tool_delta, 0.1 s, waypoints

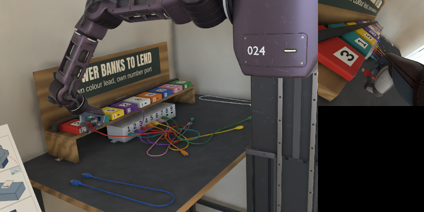R -250 384 1056, -3 99 11, 63 -7 77, 3, tips 15 28 90, 15 48 92, 6 38 53, -9 36 47, -18 35 43. Base. Camera 1322, -2 29 96, 100 9 0

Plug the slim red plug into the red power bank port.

R506500500500500500497t501509496i502490493m500499501r500500500l500500500 B499500500
